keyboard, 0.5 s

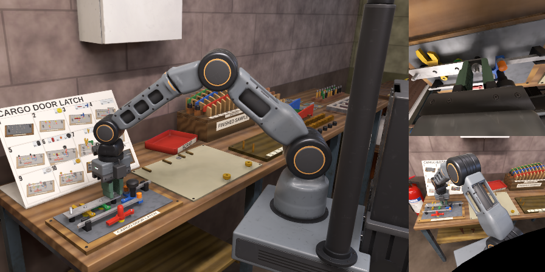R -249 512 967, -1 100 0, 65 0 76, 21. Base. Camera 562, 1 33 94, 100 -3 0

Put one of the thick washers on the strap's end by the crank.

> f3 z15
